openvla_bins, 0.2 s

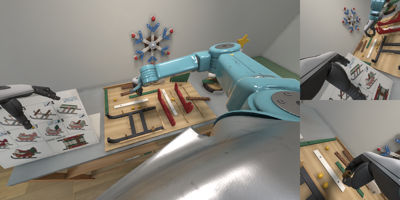R -68 -46 613, 0 62 79, -49 -68 54, 17, tips 16 30 124, 24 63 125, 6 61 124. L -374 36 349, 1 61 79, -18 78 -60, 96, tips 15 12 123, 21 -106 124, 4 -106 125. Base. Head -35 52. Camera 592, 0 -62 -79

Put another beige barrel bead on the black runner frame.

107 145 118 128 146 150 5 128 128 128 128 128 128 128 128 128 128 128 128 128 128 128 255 128 128 128 128 128 128 128 128 128 128 128 128 128 128
